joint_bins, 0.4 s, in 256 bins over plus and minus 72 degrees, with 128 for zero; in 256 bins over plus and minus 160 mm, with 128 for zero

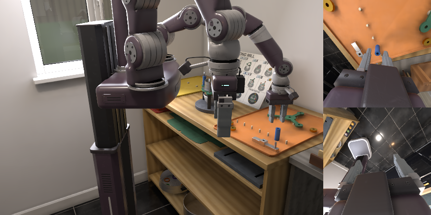R joints 43 -2 33 113 0 36 -43, 274 -391 299, 0 0 -100, 0 -100 0, 94. L joints -11 63 17 61 0 39 107, 551 90 96, -1 1 -100, 99 10 0, 35. Torso joints 873. Base. Camera 213 -991 572, -13 92 -36, 99 12 -5

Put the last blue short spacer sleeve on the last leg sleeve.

128 128 128 128 128 128 128 255 126 132 126 123 128 130 130 94 128 128 128 128
